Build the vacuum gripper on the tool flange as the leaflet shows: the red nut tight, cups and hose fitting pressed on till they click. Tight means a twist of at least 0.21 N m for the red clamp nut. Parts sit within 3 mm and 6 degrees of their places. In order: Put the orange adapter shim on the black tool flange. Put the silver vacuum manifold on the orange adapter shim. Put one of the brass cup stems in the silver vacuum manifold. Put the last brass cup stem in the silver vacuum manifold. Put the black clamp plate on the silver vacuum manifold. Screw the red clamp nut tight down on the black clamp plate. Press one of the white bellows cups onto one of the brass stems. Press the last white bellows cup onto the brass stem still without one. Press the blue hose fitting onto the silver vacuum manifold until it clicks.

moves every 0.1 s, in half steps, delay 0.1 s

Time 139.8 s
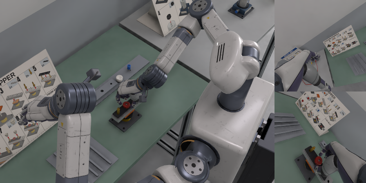C550 R507830515501600500404500527021t515521624i515572625m507543574r490541566l479539560e579750568 L454719408500600500587500451096t515512623i521394624m504394625r487393622l472396602e477733341

hold
hold
R500500500
hold
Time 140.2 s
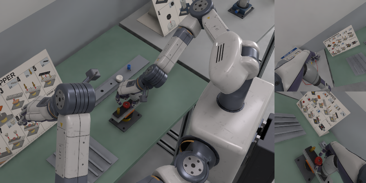C550 R507830515500600500404500527021t515521624i515572625m507543574r490541566l479539560e580750568 L454719408500600500587500451096t515512623i521394624m504394625r487393622l472396602e477733341

hold
R501500502
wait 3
Rt500505500i500495500
hold
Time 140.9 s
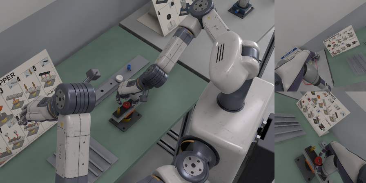C550 R507830515500600500404500527021t515521624i515572625m507543574r490541566l479539560e580750568 L454719408500600500587500451096t515512623i521394624m504394625r487393622l472396602e477733341

hold
Rt500499500i500495500
R500500500i500495500
Rt500501500i500499500
Rt501517496i502486495m500500498r500500498l500501499
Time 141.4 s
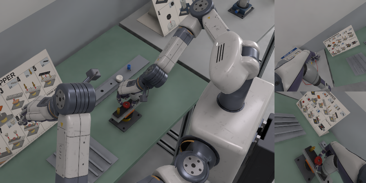C550 R507830515500600500404500527017t515523625i515566626m507543574r490541566l479539560e580750568 L454719408500600500587500451096t515512623i521394624m504394625r487393622l472396602e477733341

Rt503532489i505472488m500500497r500500497l501500497
Rt505542481i507462480
Rt505540482m500500497r500500497l501501497
R501498497500512500500t505536485i507466483m500500497r500500497l501501497
R500498496500534500500t505539482i507462480m500500497
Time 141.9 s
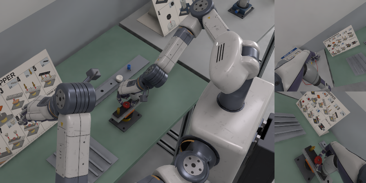C550 R507830515500600500404500527012t515527624i516565625m507543571r490540563l479539557e580750568 L454719408500600500587500451096t515512623i521394624m504394625r487393622l472396602e477733341

R500498496499552498500m500500497r500500497l500500498
R501498497500560500500t508538482m500500497l500500498e449522479
R502498499502548499500t510538483m500500497r500500497l500500498
R503498501502526499500
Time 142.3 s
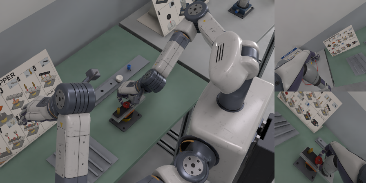C550 R507830515500600499416500555011t510528623i516565625m507543567r490540560l479540554e574754566 L454719408500600500587500451096t515512623i521394624m504394625r487393622l472396602e477733341

Rt513538483m500500497r500501498l500501498
hold
Rt515538483m500501498r499501499
R503498501500502500500
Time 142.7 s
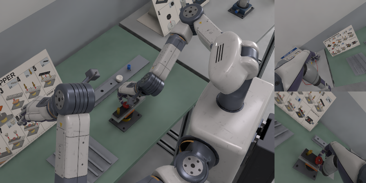C550 R507830515500600500423500564010t508528623i517564625m507543564r491541557l479541552e571755565 L454719408500600500587500451096t515512623i521394624m504394625r487393622l472396602e477733341

R503498501500518500500t516538482m500501499r499501499l500501499
R503498501500532500500
R503498501499526498500t517538482i506463481r500501499
hold
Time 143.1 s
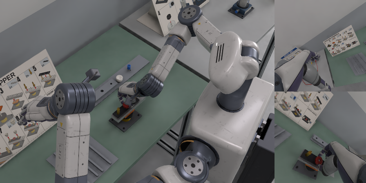C550 R507830515500600500430500571011t508528623i518564625m507545563r490542556l478542551e568757564 L454719408500600500587500451096t515512623i521394624m504394625r487393622l472396602e477733341

hold
R504498500502502499500t520539482i506465482r500501500
hold
Rt521539481
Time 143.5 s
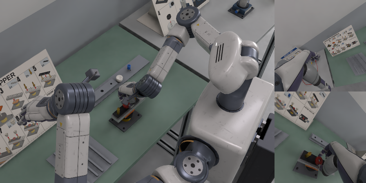C550 R507830515500600500433500574011t507528623i517564625m507545563r490542556l478542551e567758563 L454719408500600500587500451096t515512623i521394624m504394625r487393622l472396602e477733341

hold
R504498500499512498500
R504498500500528500500
R504498500500532500500t521540480e478508489
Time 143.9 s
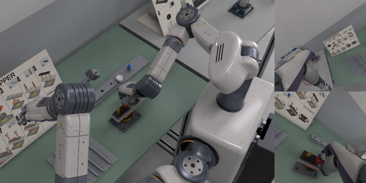C550 R507830515500600500435500576011t509528623i516564625m507545563r490543556l478542550e567758563 L454719408500600500587500451096t515512623i521394624m504394625r487393622l472396602e477733341

hold
R502498499499508498500
hold
hold
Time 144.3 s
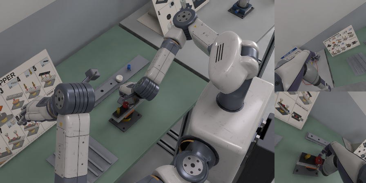C550 R507830515500600500445500584011t510528623i516564625m507545563r490543556l478542550e564759561 L453719408500600500587500451096t515512623i521394624m504394625r487393622l472396602e477733341

Rt515531488i504473488
Rt506511497i501490497
Rt500499500i500501500
Rt500497500i500503500
Rt501495500i500504500
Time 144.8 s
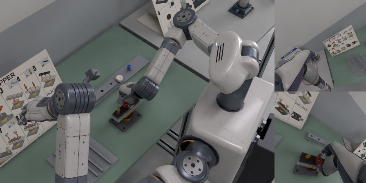C550 R507830515500600500446500584013t509527623i517565625m507545563r490543556l478542550e564759561 L454719408500600500587500451096t515512623i521394624m504394625r487393622l472396602e477733341

Rt504489500i499511500m500499505r500499502l500498504
Rt505492501i499512500m500498507r500498506l500499503
Rt504495501i499506500m500498508r500499504l501498506
R500500500t502500501i499500500m499500506l501499503
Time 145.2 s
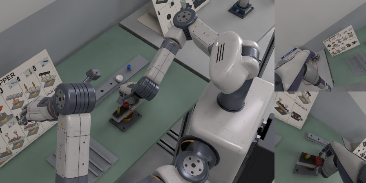C550 R507830515500600500446501584027t512518624i516576625m507543567r490542558l478540553e564759561 L454719408500600500587500451096t515512623i521394624m504394625r487393622l472396602e477733341

Rt501501500m499501505r500498504l500500502
R500496500t501501500i500498500l500500502
R500476500
R501454502r500500502
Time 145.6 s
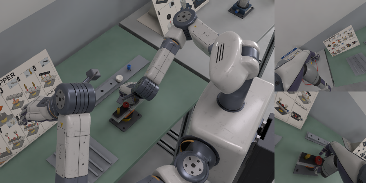C550 R507830515501600500446501584027t514518624i515576625m506543574r490540564l478540556e564759561 L454719408500600500587500451096t515512623i521394624m504394625r487393622l472396602e477733341

R498432510499498503500l500500502
R498424521498498505500r500501501e532456522
R495438543496498506500r500501501e546458524
R494468562496498506500l501500501e561472527
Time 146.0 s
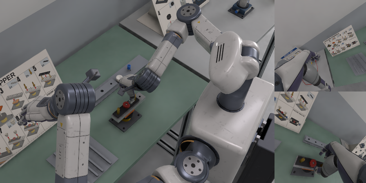C550 R507818517499600499446500584027t515518624i515576625m506543574r490540565l478539559e567753564 L454719408500600500587500451096t515512623i521394624m504394625r487393622l472396602e477733341

R491506583495496507500e576492526
R488532599494496510500
R488552607494496510500
R487558610494494510500
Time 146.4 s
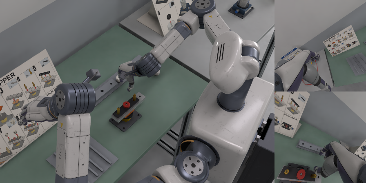C550 R505817532494600496444500583027t515518624i515576625m506543574r490540566l479539560e582750569 L454719408500600500587500451096t515512623i521394624m504394625r487393622l472396602e477733341

R488560607494494510500
R487560606495496512500e547512505
R489560596494496510500
R489558584496496509500
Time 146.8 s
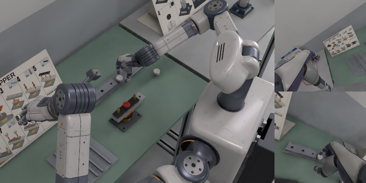C550 R502828554487599491441500581027t515518624i515576625m506544574r490540566l479539560e595753571 L454719408500600500587500451096t515512623i521394624m504394625r487393622l472396602e477733341

R492554558
R494546537497500504500
R495528516499500503500
R498512505
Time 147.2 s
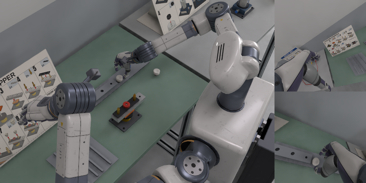C550 R500839567484598488439500580027t515518624i515576625m506544574r490540566l479539560e597756571 L454719408500600500587500451096t515512623i521394624m504394625r487393622l472396602e477733341

hold
hold
R499516498
R496534497
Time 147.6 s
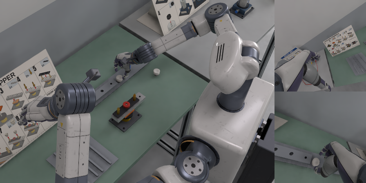C550 R500840567483598488440499580027t515518624i515576625m506544574r490540566l479539560e596757570 L454719408500600500587500451096t515512623i521394624m504394625r487393622l472396602e477733341

R496538497497500499500
R496530497e485508497
R499516498
R499506498
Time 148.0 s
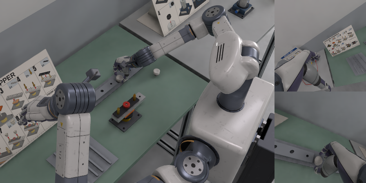C550 R499847567483598487440500580027t515518624i515576625m506544574r490540566l479539560e594760570 L454719408500600500587500451096t515512623i521394624m504394625r487393622l472396602e477733341

hold
hold
hold
Rt501505500i500496500
hold
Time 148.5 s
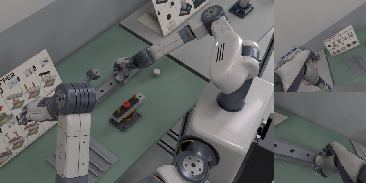C550 R499847567483598487440500580027t515518624i515576625m506544574r490540566l479539560e593760570 L454719408500600500587500451096t515512623i521394624m504394625r487393622l472396602e477733341

Rt500505500i499496500
Rt500504500i500496500
Rt500504500i500496500
Rt500504500i500495500
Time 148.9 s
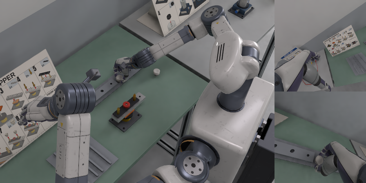C550 R499847567483598487440500580019t515523624i515572625m506543574r490540566l479539560e593760570 L454719408500600500587500451096t515512623i521394624m504394625r487393622l472396602e477733341

Rt500504500i500495500
Rt500504500i500495500
Rt500503499i500497499
Rt500511497i501490497m500500498r500500498l500500498
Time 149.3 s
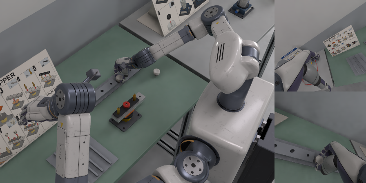C550 R499847567483598487440500580014t515526625i515568626m506543574r490540566l479539560e593760570 L454719408500600500587500451096t515512623i521394624m504394625r487393622l472396602e477733341

Rt501518494i502483494m500500497r500500497
Rt502520494i503481494l500500497
R500488500i503481494m500500497r500500497
R500468496m500500497r500500497l501501498
R499448476m500500497r500500497l501501498
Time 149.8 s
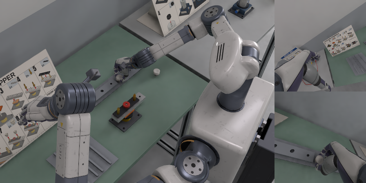C550 R499847567483598487439500580012t515528624i516567625m506544571r490540563l479540557e593760570 L454719408500600500587500451096t515512623i521394624m504394625r487393622l472396602e477733341

R500438444m500500497r500500497l501501498
R499434411500498500500
R501438389m500500497r500500497l500500498e478482500
R499442381500498500500
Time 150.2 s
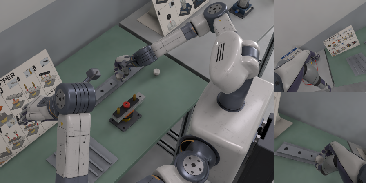C550 R499835557483598487439500579012t515528624i516566625m506544567r490540560l479541554e595756570 L454719408500600500587500451096t515512623i521394624m504394625r487393622l472396602e477733341

R499444377m500500497r500501497l500500498
R499444377499496498500
R499444379e426492484
R498448382m500501499r499501499l500501499e417490480
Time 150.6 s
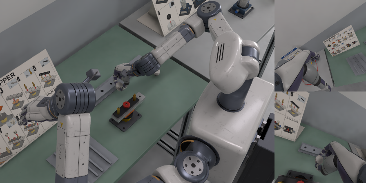C550 R499825535483598487439499579012t515528624i516566625m506544564r491541557l479541552e586755569 L454719408500600500587500451096t515512623i521394624m504394625r487393622l472396602e477733341

R499456388e415494474
R500476408500498500500e427504472
R499500437r500502499e447512476
R500514466
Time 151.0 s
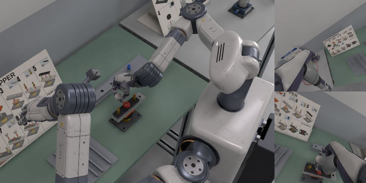C550 R499814510483598487437500578012t515528624i516566625m506545563r490542556l478542551e570754564 L454719408500600500587500451096t515512623i521394624m504394625r487393622l472396602e477733341

R501510488
hold
R500500500
hold
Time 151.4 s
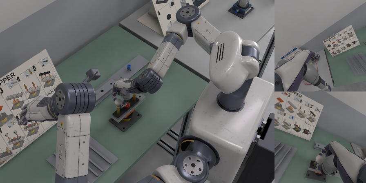C550 R499816506483598487437500578012t515528624i516566625m506545563r490543556l478542551e566756562 L454719408500600500587500451096t515512623i521394624m504394625r487393622l472396602e477733341

hold
R500504500
R502510499503500501500
R502516499
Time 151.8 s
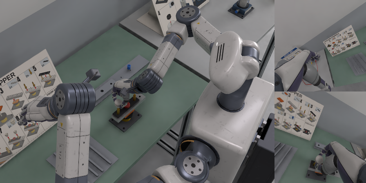C550 R499817506483598487437500578012t515528624i516566625m506545563r490543556l478542551e566756562 L454719408500600500587500451096t515512623i521394624m504394625r487393622l472396602e477733341

R502520499
R500514500
R500506500
hold
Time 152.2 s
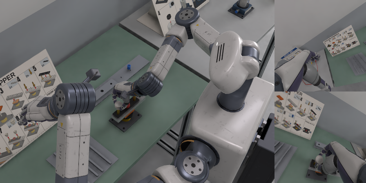C550 R499820506483598488437499578012t515528624i516566625m506545563r490543556l478542551e565758562 L454719408500600500587500451096t515512623i521394624m504394625r487393622l472396602e477733341

hold
R500506500
R500510500
R500514500
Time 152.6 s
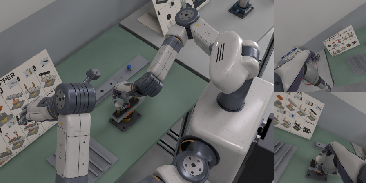C550 R499820506483598488437499578012t515528624i516566625m506545563r490543556l478542551e565758562 L454719408500600500587500451096t515512623i521394624m504394625r487393622l472396602e477733341

R500512500
hold
R500510500
hold
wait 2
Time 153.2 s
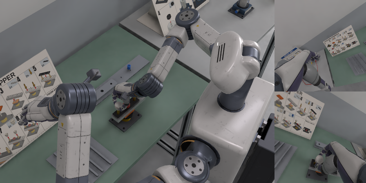C550 R499821506482598488437498578012t515529624i516567625m506545563r490543556l478542551e566759562 L454719408500600500587500451096t515512623i521394624m504394625r487393622l472396602e477733341

R500502500
R500496500
R500496500
R500496500
hold
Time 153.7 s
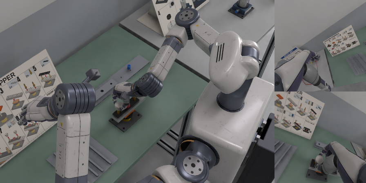C550 R499821506483598488437499578012t515528624i516567625m506545563r490543556l478542551e566759562 L454719408500600500587500451096t515512623i521394624m504394625r487393622l472396602e477733341

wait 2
Rt502510498i501490498
Rt500501500i500500501
Rt500498500i500502500
Rt500496500i500504500
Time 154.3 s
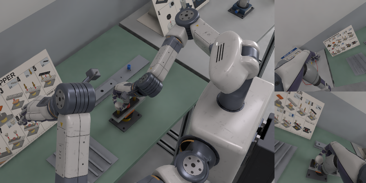C550 R499821506483598488437499578014t515527624i515567626m506545563r490543556l478542551e566759562 L454719408500600500587500451096t515512623i521394624m504394625r487393622l472396602e477733341

Rt500491499i500507499m500499503r500499502l500499501
Rt500492500i500508500m500500506r500496503l500498504
Ri500504500m500500506r500499505l500499503
Rt500498500m500500506r500499504l501499505
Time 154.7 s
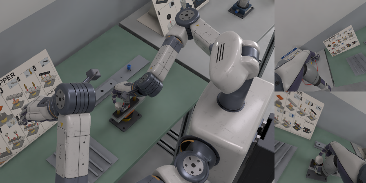C550 R499820506483598488437499578024t515520624i515574625m506544566r490542557l478541552e566759562 L454719408500600500587500451096t515512623i521394624m504394625r487393622l472396602e477733341

Rm500499505r500500507l501499504
Rm500499504r500499505l501499504
Rm500500503r500500504
Rl500500502
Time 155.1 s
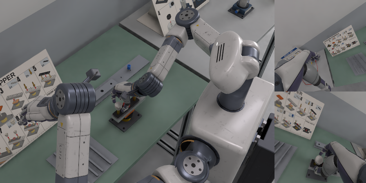C550 R499820506483598488437499578026t515518624i515575625m506543573r490540564l479539558e566759562 L454719408500600500587500451096t515512623i521394624m504394625r487393622l472396602e477733341

R500488500r500500501l500500501
R500464500e497474504
R505444509
R513438525501502497500
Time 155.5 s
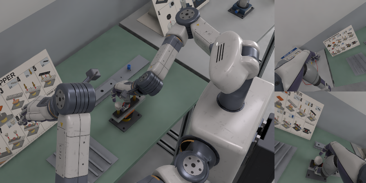C550 R499819506483598488437499578026t515518624i515575625m506544574r490540566l479539560e566757562 L454719408500600500587500451096t515512623i521394624m504394625r487393622l472396602e477733341

R527454549503504496500
R543482575504506494500e580478533
R552510592504506494500e601484534
R557530601504508494500e612492530
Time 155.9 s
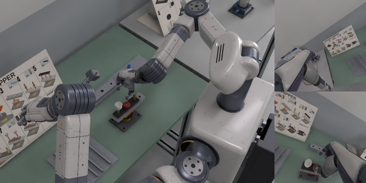C550 R504808515485598490439499579026t515518624i515575625m506544574r490540566l479539560e575750567 L454719408500600500587500451096t515512623i521394624m504394625r487393622l472396602e477733341

R559538602504508494500
R558538600505508493500
R559540602505510493500
R558540603505510493500
